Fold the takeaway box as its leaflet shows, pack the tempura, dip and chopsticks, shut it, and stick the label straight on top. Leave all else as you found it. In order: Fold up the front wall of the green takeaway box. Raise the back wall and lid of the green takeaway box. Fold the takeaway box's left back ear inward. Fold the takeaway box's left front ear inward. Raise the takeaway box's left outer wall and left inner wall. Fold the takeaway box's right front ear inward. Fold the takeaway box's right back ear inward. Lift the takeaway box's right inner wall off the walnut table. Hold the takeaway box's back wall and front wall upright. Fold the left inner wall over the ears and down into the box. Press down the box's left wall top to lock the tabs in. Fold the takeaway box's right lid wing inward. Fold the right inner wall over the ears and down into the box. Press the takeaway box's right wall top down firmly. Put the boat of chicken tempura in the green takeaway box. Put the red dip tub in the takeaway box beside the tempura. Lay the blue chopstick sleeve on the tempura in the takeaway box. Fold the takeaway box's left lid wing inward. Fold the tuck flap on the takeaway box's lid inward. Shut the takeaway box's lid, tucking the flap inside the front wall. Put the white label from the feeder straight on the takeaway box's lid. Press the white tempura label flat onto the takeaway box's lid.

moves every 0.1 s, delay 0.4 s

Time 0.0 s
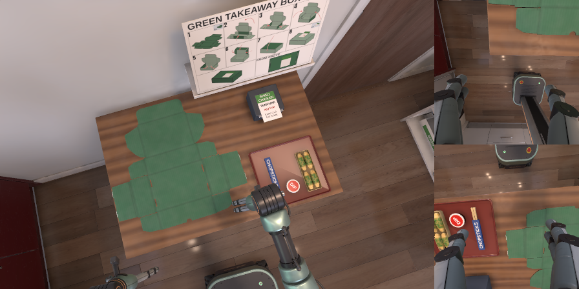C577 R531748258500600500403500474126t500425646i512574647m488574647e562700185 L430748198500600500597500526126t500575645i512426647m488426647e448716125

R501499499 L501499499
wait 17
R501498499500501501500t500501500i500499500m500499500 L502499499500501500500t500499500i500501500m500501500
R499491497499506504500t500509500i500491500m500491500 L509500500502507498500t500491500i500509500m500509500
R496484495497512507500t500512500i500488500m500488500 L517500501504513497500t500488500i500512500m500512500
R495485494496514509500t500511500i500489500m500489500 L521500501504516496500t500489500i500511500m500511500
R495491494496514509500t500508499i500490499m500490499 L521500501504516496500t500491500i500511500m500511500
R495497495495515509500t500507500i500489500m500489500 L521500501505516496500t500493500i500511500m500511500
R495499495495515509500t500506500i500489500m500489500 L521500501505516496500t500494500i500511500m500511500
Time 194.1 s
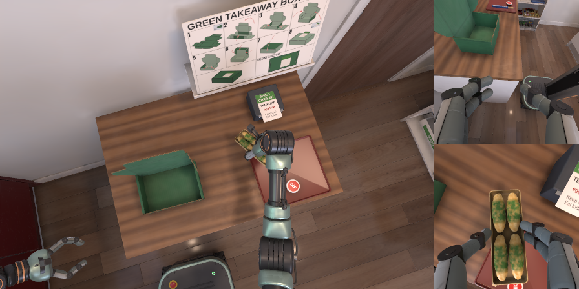C577 R527755306484598515570501572050t500466646i512531646m488536647e536712218 L382748212570569521531497405046t500532646i512469647m488469647e356735126

hold
R503501501500500501500
R501499499
hold
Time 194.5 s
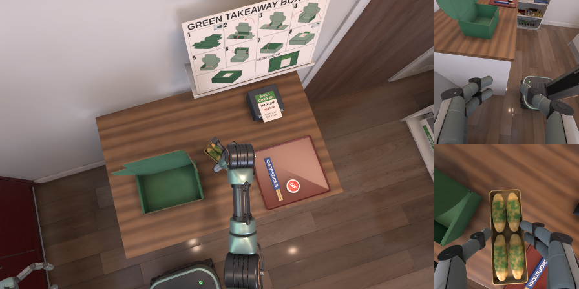C577 R504755296484598514566500575050t500466646i512531646m488536647e517711210 L363748195569568525536497407046t500532646i512469647m488469647e343735109

hold
L499499497
hold
hold
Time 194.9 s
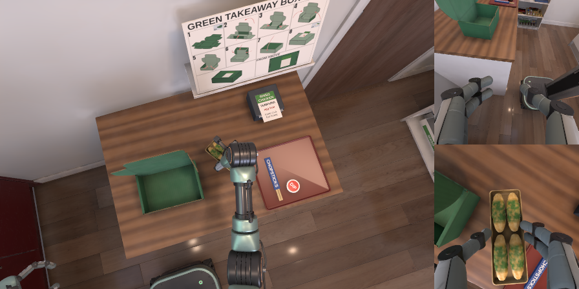C577 R506756298483597514566501575050t500466646i512531646m488536647e518711210 L365748197568569524536497407046t500532646i512469647m488469647e344735109

hold
R503500482500499500500
R506500465500498499500
R504502458500496499500
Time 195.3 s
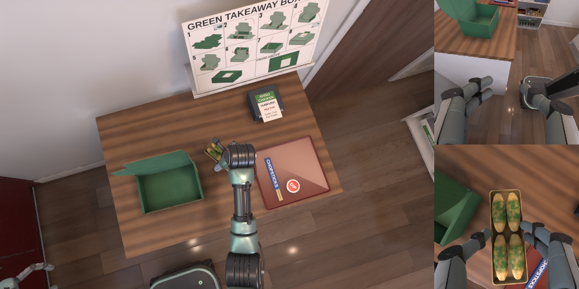C577 R505755297483598514566500575050t500466646i512531646m488536647e518712210 L364748196568569525536497407046t500532646i512469647m488469647e343735109

R496501460500492500500
R488501461499488500500
R483500463499485501500
R481500465500484501500
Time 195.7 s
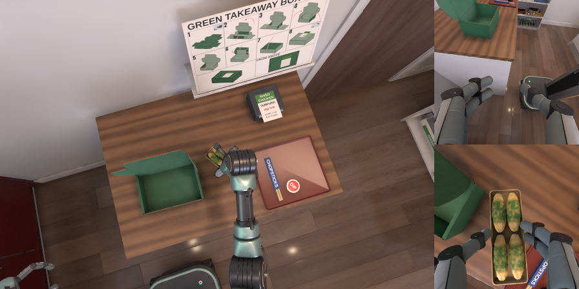C577 R506756290484598514565500576050t500466646i512531646m488536647e522719205 L364748196568569525536497407046t500532646i512469647m488469647e343735109

R481501464500483501500
R478500468500484501500
R473500476500487502500
R465500486501489503500
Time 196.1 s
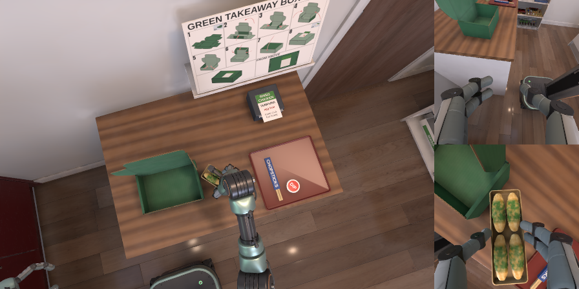C577 R502757274482598511552500585050t500466646i512531646m488536647e528730195 L364748196568569525536497407046t500532646i512469647m488469647e343735109

R457500494502490503500
R452499501501492502500
R451499505500493500500
R455499509499494499500
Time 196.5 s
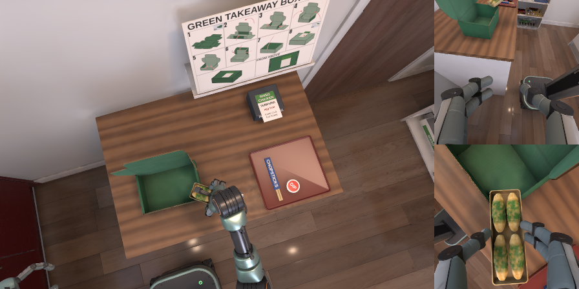C577 R492757261478597508531500595050t500466646i512531646m488536647e526736189 L365748196568569525536497407046t500532646i512469647m488469647e343735109

R462500513499496499500
R467500518499498499500
R470500522
R480499516
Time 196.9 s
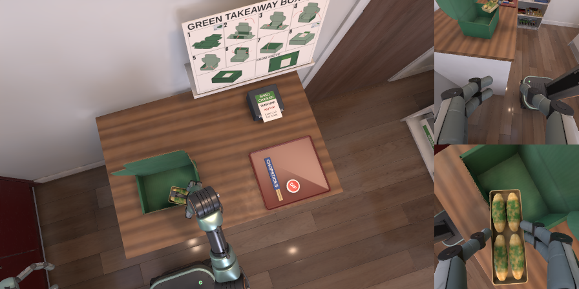C577 R472758261475597506519499598050t500466646i512531646m488536647e507738190 L364748196568569525536497407046t500532646i512469647m488469647e343735109

R491499507
hold
hold
R502498499501500501500
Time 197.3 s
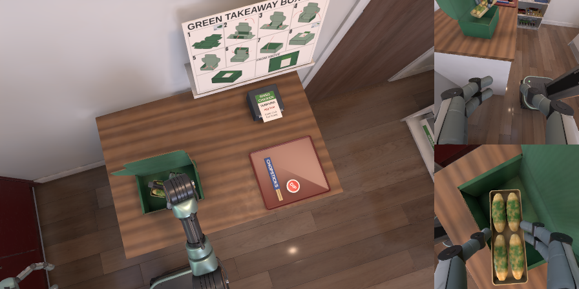C577 R456758268476597503515501599050t500466646i512531646m488536647e493730196 L364748196568569525536497407046t500532646i512469647m488469647e343735109

hold
R501501499501500501500
R502509498501500505500
R503517497501500509500
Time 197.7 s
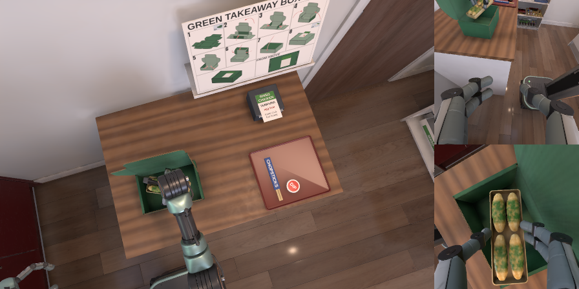C577 R453759270476597503515501599050t500466646i512531646m488536647e491728197 L364748196568569525536497407046t500532646i512469647m488469647e343735109

R503522497501500509500
R502523498501500506500
R501524498
R500522499
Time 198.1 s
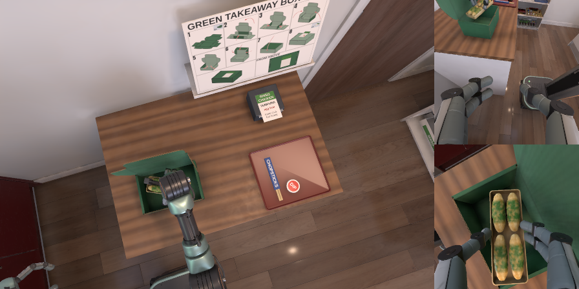C577 R453760270473596504515500599050t500466646i512531646m488536647e493729196 L364748196568569525536497407046t500532646i512469647m488469647e343735109

R500520499500500501500
R501516499
R502512499
R501508499t500507498i500499500m500492498
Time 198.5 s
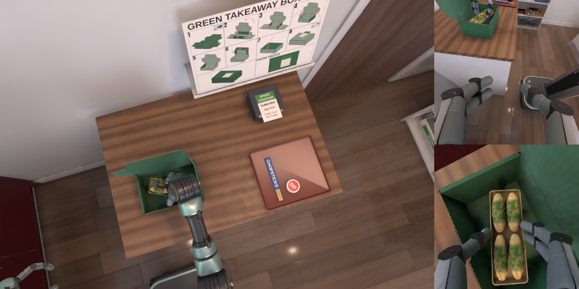C577 R454771270464593505515500599050t500466646i512531646m488536647e497734192 L364748196568569525536497407046t500532646i512469647m488469647e343735109

R501504499t500502500m500498500
Rt500499500i500501500m500501500
Rt500498500i500503500m500502500
Rt500497500i500504500m500503500
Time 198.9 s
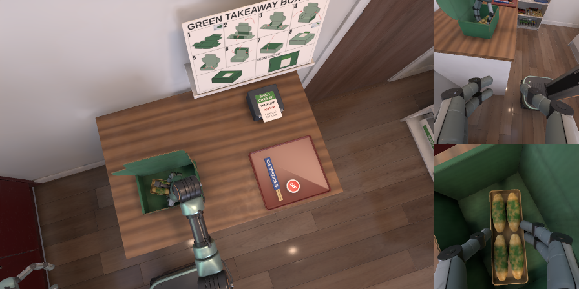C577 R454778270463593505514500599050t500466646i512531646m488536647e498735191 L364748196568569525536497407046t500532646i512469647m488469647e343735109

Rt500495500i500506500m500504500
Rm500502500
Rt500496500
Rm500499500
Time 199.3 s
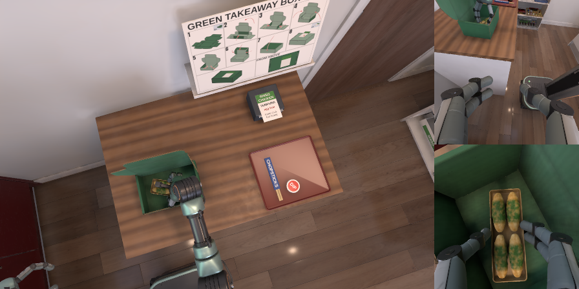C577 R454780270463593505515500599052t500465646i512531646m488538647e498735191 L364748196568569525536497407046t500532646i512469647m488469647e343735109

hold
hold
hold
hold
